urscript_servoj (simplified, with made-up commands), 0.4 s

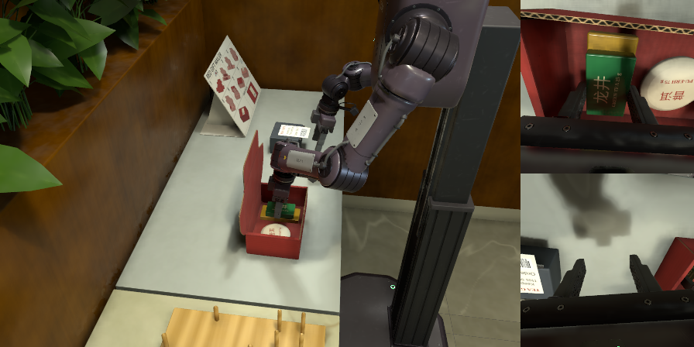R joints -41 6 18 117 -44 -58 23, 262 -279 140, 21 7 -97, -19 98 3, 59. L joints 23 6 -69 62 -33 -58 96, 366 -39 36, 12 0 -99, 2 100 0, 53. Torso joints 902. Base. Camera 245 1082 1027, 13 -79 -60, -99 -15 -2
right: servoj([-0.7164, 0.1042, 0.3076, 2.0360, -0.7686, -1.0084, 0.3999])
right: rq_move(117)
left: servoj([0.4000, 0.0996, -1.1993, 1.0838, -0.5814, -1.0115, 1.6707])
left: rq_move(132)
set_torso([0.902])
set_base([0.000, 0.000, 0.0000])

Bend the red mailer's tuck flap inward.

left: servoj([0.4050, 0.1115, -1.1932, 1.1219, -0.6257, -1.0326, 1.7107])
left: rq_move(107)
set_base([0.000, 0.000, 0.0002])
